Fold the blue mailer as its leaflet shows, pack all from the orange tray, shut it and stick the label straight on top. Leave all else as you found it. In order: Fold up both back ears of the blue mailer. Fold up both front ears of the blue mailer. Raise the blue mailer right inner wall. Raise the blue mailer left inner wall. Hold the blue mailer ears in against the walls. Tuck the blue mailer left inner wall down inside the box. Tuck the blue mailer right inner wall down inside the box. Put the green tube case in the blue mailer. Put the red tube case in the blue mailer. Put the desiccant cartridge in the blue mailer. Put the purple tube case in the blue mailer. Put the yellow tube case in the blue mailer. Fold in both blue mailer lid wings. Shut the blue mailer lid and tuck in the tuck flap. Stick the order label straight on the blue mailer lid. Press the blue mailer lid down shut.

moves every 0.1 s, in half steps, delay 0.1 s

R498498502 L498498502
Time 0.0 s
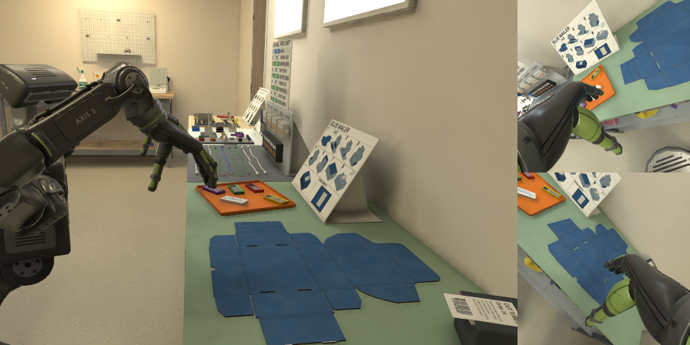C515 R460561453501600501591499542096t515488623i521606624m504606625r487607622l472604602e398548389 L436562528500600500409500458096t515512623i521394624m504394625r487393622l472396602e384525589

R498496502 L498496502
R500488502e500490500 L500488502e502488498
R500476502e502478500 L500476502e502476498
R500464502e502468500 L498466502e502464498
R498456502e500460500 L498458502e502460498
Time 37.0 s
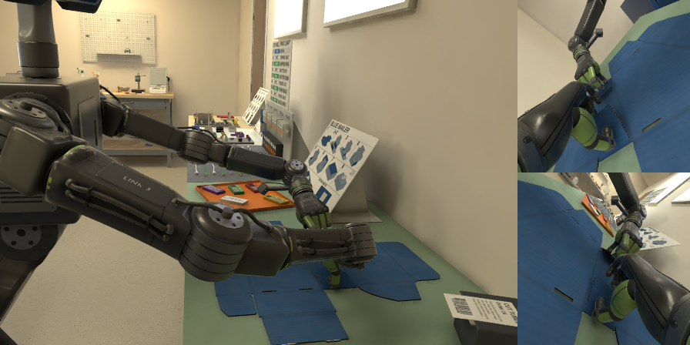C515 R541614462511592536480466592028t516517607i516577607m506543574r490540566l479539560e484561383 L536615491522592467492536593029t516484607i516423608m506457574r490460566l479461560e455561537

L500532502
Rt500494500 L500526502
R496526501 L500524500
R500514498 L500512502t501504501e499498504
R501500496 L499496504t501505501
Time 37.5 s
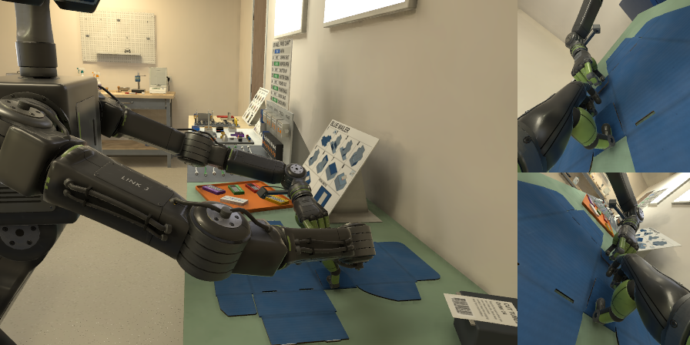C515 R541614462511592536480466592029t515516607i516577607m506543574r490540566l479539560e484561383 L536616492522592468491535593026t516481606i516423608m506457574r490460566l479461560e456561537

R501472487498498502500t502495500 L496472511500500502500t501506501
R494442475493500504500 L488444517503500503500
R471426455481502506500t501500499 L463428525512500509500
R446438432469504509500t500503499e501430422 L435430529520498516500t500499499
R425464423470504505500t500504499e488440412 L411456514513498513500t500498499
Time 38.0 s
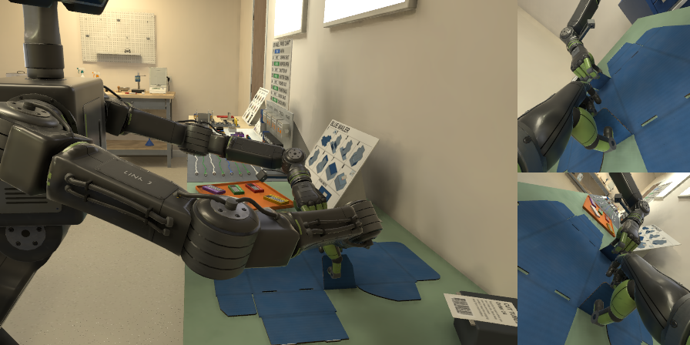C515 R536603452507597523482478596031t517514608i516577607m506543574r490540566l479539560e485550369 L529604498515596476488526596031t517486607i516423608m506457574r490460566l479461560e450553550

R413492425478502501500t499503499e471462410 L396486493499500506500e434490570
R406514431484502500500e462480414 L390510478492502500500e426508562
R403522436488502501500e455488422 L393516471491502496500e428512551
R401532445492500502500e453496429 L397524464490502494500e431514540
R401540451e451502437 L402528457490502492500
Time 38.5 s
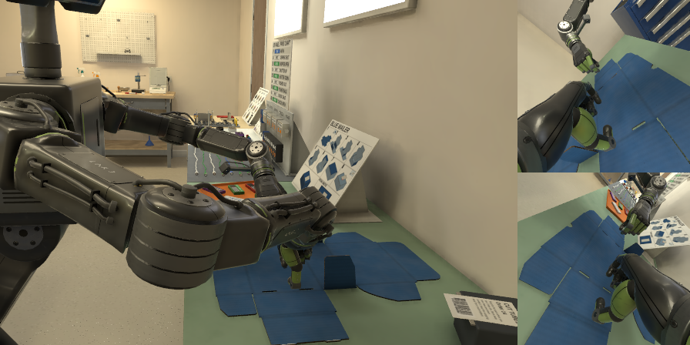C515 R512606434508599509484493599028t516517607i516577607m506543574r490540566l479539560e474544346 L502606493516595473488529595029t517484607i516423608m506457574r490460566l479461560e430553566

R402546457 L403534454491502490500
R411544463 L413534458493502489500
R443544476 L442536472494500493500
R477538491 L475536487
R496524499 L493538497
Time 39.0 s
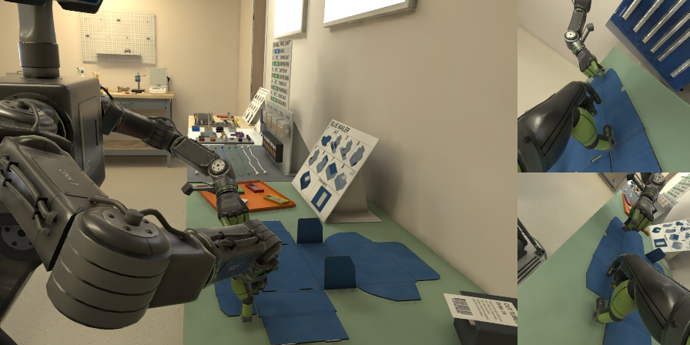C515 R494618426507599508484493598028t516517607i516577607m506543574r490540566l479539560e464547336 L484615483522592467491535593029t517484607i516423608m506457574r490460566l479461560e420558570

R498506502 L500532500
R496502511 L498526502t499499500
R495502522500500500500
R498502529i500501501
R498502529t501500500 L502522500t501501500
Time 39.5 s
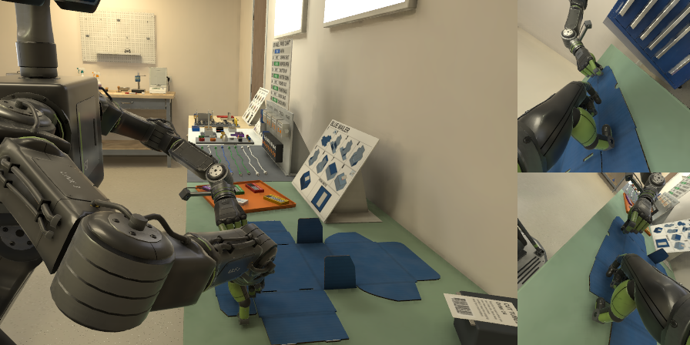C515 R493618429508599508484493599030t516515607i516576608m506543574r490540566l479539560e466548338 L484617484523593470491533594027t515482606i516423608m506457574r490460566l479461560e420558569

R499502523
Lt501501500
Rt500504499
Rt499505499
Rt499506498 Lt502501500
hold
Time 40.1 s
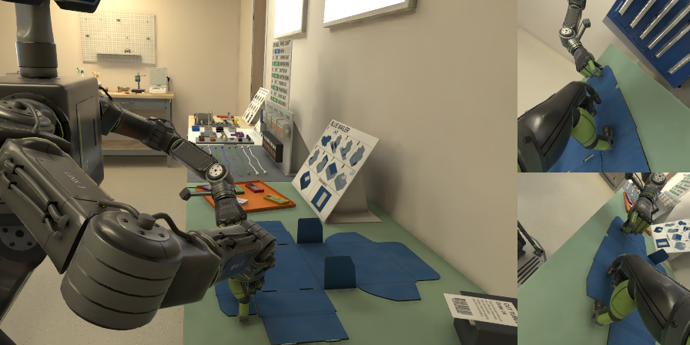C515 R493618430508599507484494599032t517514607i516577608m506543574r490540566l479539560e467548339 L484617484523593470491532594028t515483606i516423608m506457574r490460566l479461560e420558569

Rt498507498
R499498515t498507498
R501494512t498508497i500500499
R501490512t498508497
R501490514e507492505
R499488515
R499488515t498507496 Lt502501501
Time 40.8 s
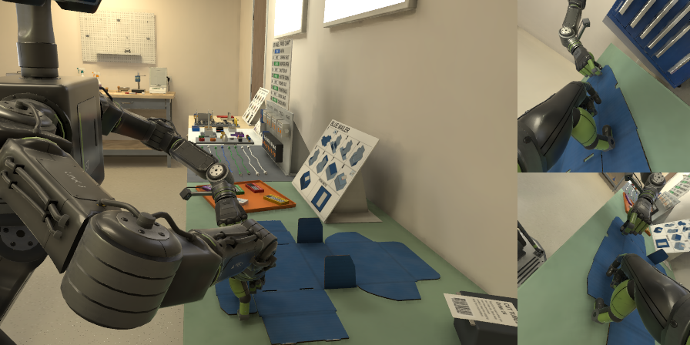C515 R494617429508599508484494599030t517516608i516577607m506543574r490540566l479539560e467547339 L484617484523593471491532594028t516483607i516423608m506457574r490460566l479461560e420558570

R500486516t497507496i500500501
R500486516t497507495
R498484519
R498484519
R499484521
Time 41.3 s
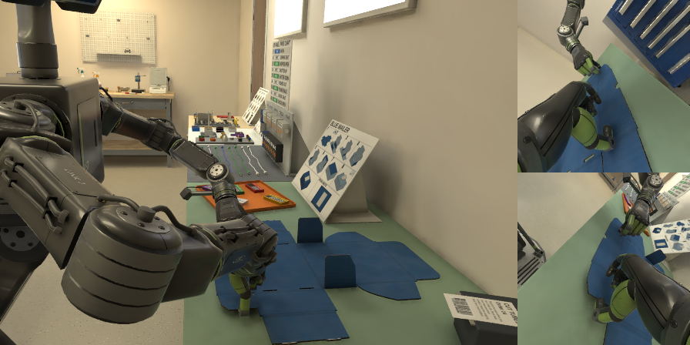C515 R494614430508599508485494599028t516517607i516577608m506543574r490540566l479539560e467545338 L484617484523593470491532594029t516484607i516423608m506457574r490460566l479461560e420558570

R497486521
R497484523t498506495 Lt502500500
R498482525
R497478531500498500500
R498478527496498499500t500500499
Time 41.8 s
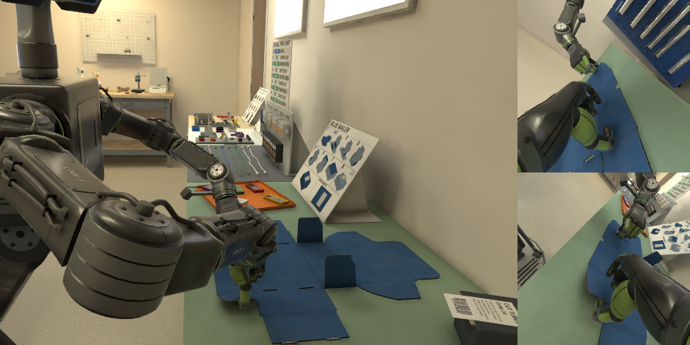C515 R493611433507599508484493598023t515523604i516577608m506543574r490540566l479539560e469544340 L484617484523593470491533594029t516483607i516423608m506457574r490460566l479461560e420558570

R499482513t501494503
R500492502t502493503
hold
hold
hold
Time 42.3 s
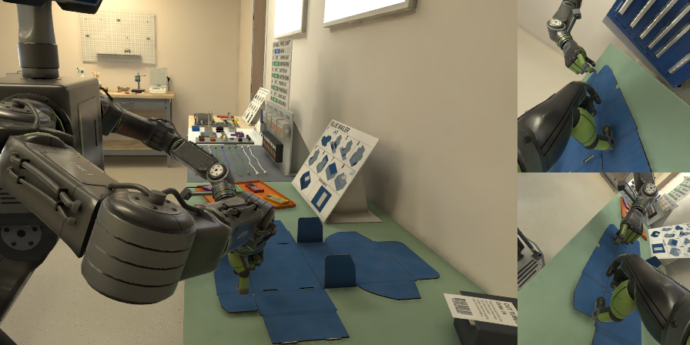C515 R493608435508599507484495598028t516517606i516577608m506543574r490540566l479539560e470543341 L484617484523593470491532594028t516483607i516423608m506457574r490460566l479461560e420558570

hold
R502500502
hold
hold
R502500500
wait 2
R503500487
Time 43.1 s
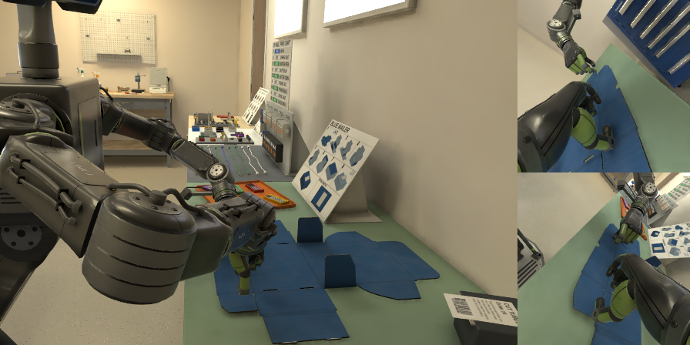C515 R493608435508599507484495598028t516517606i516577608m506543574r490540566l479539560e470544341 L484617484523593470491532594028t516483607i516423608m506457574r490460566l479461560e420558570

R506500472
R509504459502500502500
R511510457
R507520470 Lt503501501
R503528487
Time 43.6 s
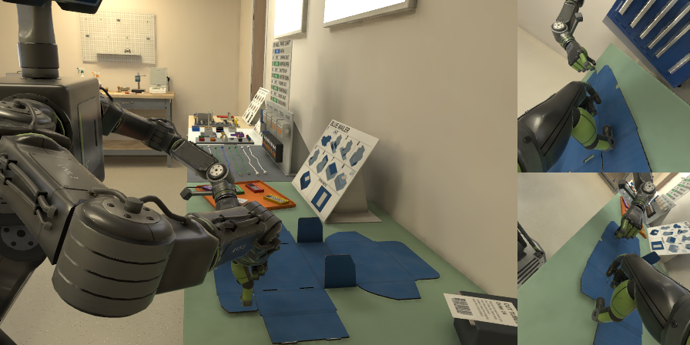C515 R495611426507599508484494598028t516517606i516577608m506543574r490540566l479539560e465544336 L484617484523593470491532594029t516483607i516423608m506457574r490460566l479461560e420558570

R502532498
R502532502502500500500
R501528504e504510507
R499522506e509504510
R499512515
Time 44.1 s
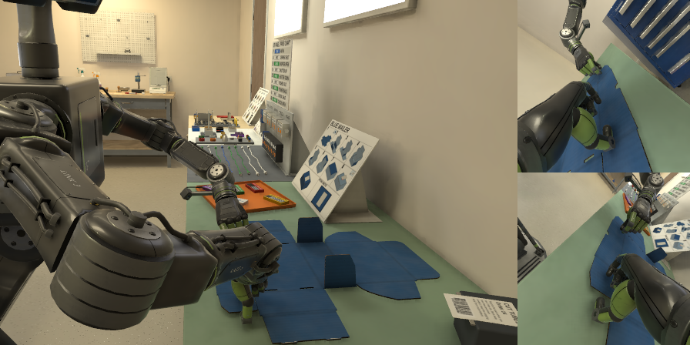C515 R495618427508599509484493598028t516517606i516576607m506543574r490540566l479539560e466547337 L484617484523593470491532594029t516483607i516423608m506457574r490460566l479461560e420558570

R499504521
R497502523
R497502523
R496502517i499501500
Rt499502500 Lt502500500
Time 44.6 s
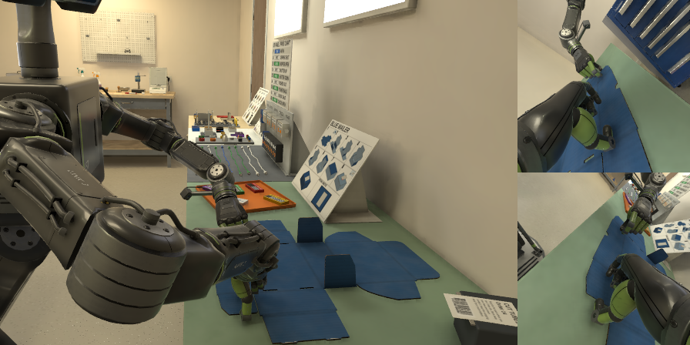C515 R494618431508599508484493598031t517514607i516577608m506543574r490540566l479539560e468547340 L484617484523593470491532594029t516484607i516423608m506457574r490460566l479461560e420558570

Rt499503499
Rt499504499 L497522495
Rt498505499
Rt498505498
Rt498506498
R497500513
R497494515t499506498
R497492515t499507498
R497490515t499507497
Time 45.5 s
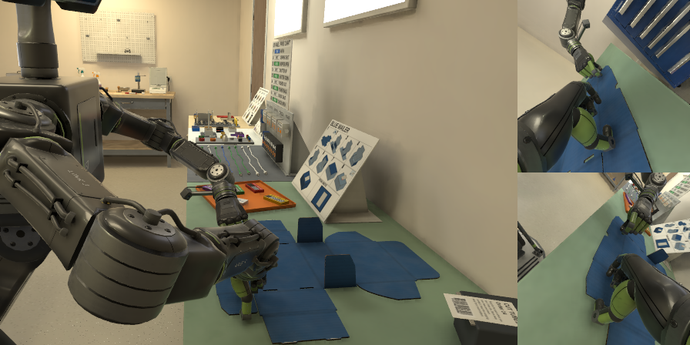C515 R494617431508599508484494598031t517514608i516577607m506543574r490540566l479539560e468547340 L484617484523593470491532594029t516483607i516423608m506457574r490460566l479461560e420558570

Rt498508496
hold
Rt498508495
Rt498508495
hold
R496492517t498508495
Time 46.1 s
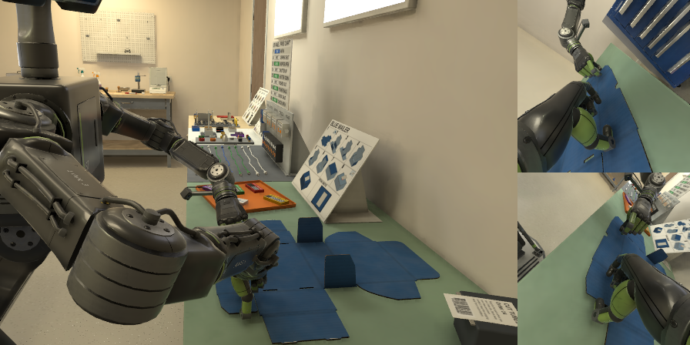C515 R494617430508599508484494599029t517516608i516577607m506543574r490540566l479539560e468547339 L484617484523593471491532594029t516483607i516423608m506457574r490460566l479461560e420558570

R496490519t498508494
R496486519
R497484521t497507494
R496486517500498500500 Lt502500500
R496488519t498504496
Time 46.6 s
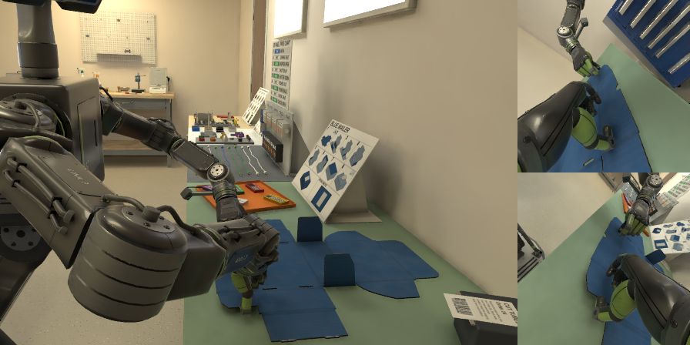C515 R494615431508599508484494598026t516519606i516577607m506543574r490540566l479539560e468546340 L485617484523593470491532594028t516483606i516423608m506457574r490460566l479461560e420558570

Rt498503496
Rt498503497
R496496517t498502497
hold
Rt498502497
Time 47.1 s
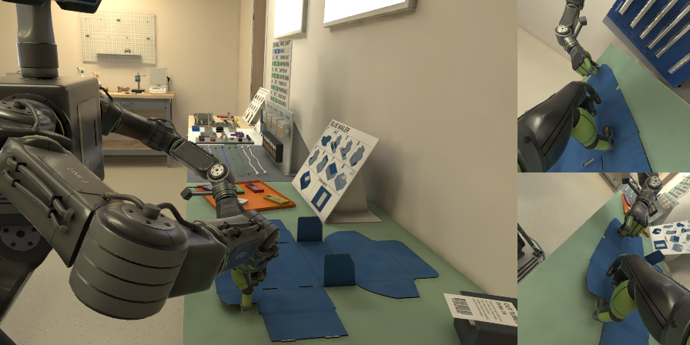C515 R494614431508599508484494598027t516519606i516577607m506543574r490540566l479539560e468546340 L484617484523593470491532594028t516483606i516423608m506457574r490460566l479461560e420558570

hold
R498494517t498501498
R496490519 Lt502500501
R496486519
R497484521
R496478526500500500500
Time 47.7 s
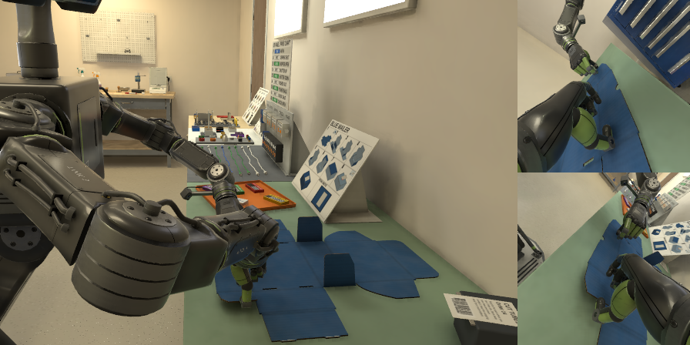C515 R494612432508599507484494598029t516517607i516577607m506543574r490540566l479539560e469545340 L484617484523593470491532594028t516483607i516423608m506457574r490460566l479461560e420558570

R495474530498500500500
R496484528t499503497
R498496519500498500500
R497504515
Lt503500501
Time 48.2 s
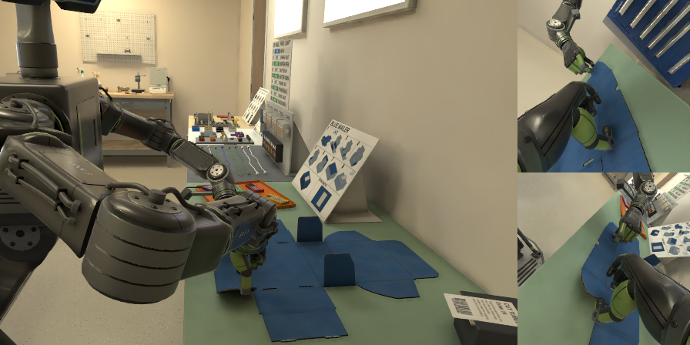C515 R494607435509599506484496599029t516517606i516577607m506543574r490540566l479539560e471543341 L484617484523593470491532594028t515483607i516423608m506457574r490460566l479461560e420558570

R497504515
R496494526500498502500
R493484541498498502500
R491482551500498502500 Lt504500500
R490488556504498501500e526496533
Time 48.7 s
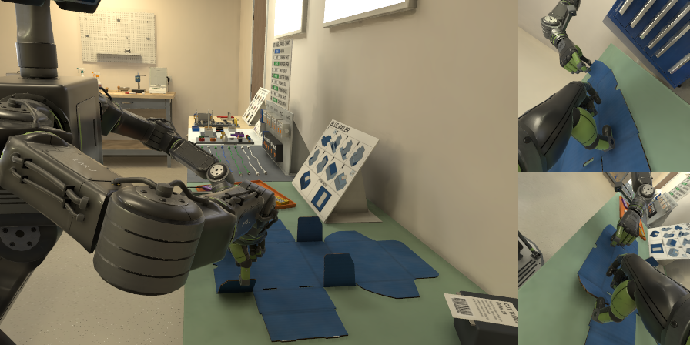C515 R493602440509599505484496599027t516519606i516577607m506543574r490540566l479539560e474541345 L484617484523593470491533594028t515483607i516423608m506457574r490460566l479461560e420558570

R491498558509498502500t499501499
R493506557513498505500t500498500
R495512550520498506500t500496501
R493520543528498504500t500495501
R493528530536496498500t500494501 Lt504501500
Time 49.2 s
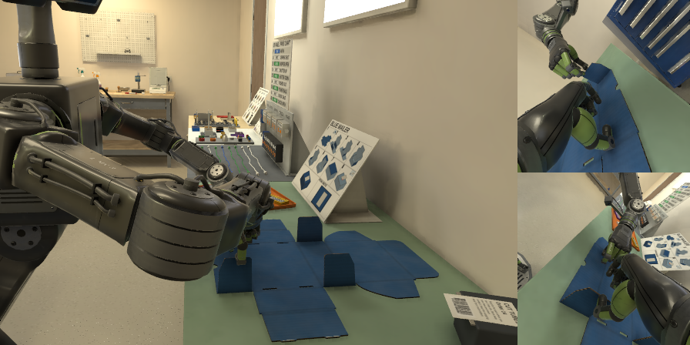C515 R490603456506597522482479596027t515519606i516577607m506543574r490540566l479539560e477546351 L484617484523593470491532594028t516483606i516423608m506457574r490460566l479461560e420558570

R494530520541494491500t501496500
R497538503529496491500t501496500
R500542492511500495500t501497500
R502540489 Lt503501501
R502536491 L495520495
